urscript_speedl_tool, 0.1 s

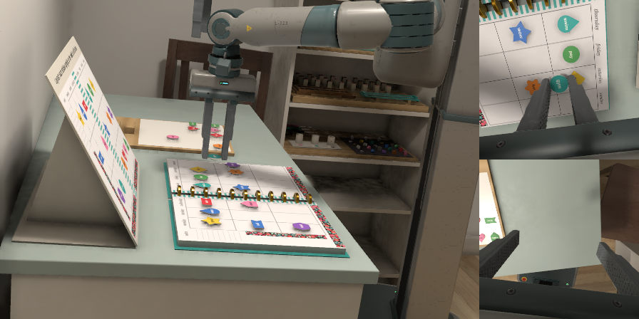R -83 247 2074, 0 100 0, 12 0 99, 128. L -4 418 1448, -1 100 1, -99 -1 -12, 29. Base. Camera 478, 3 28 96, 99 -11 0

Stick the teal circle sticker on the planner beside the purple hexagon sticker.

speedl(in_tool([0.000, 0.000, 0.000, 0.00, 0.00, 0.00]), a=5) # right
rq_move(0) # right
speedl(in_tool([0.209, -0.124, 0.009, 0.00, 0.00, 0.00]), a=5) # left
rq_move(207) # left
set_base([0.000, 0.000, 0.00])
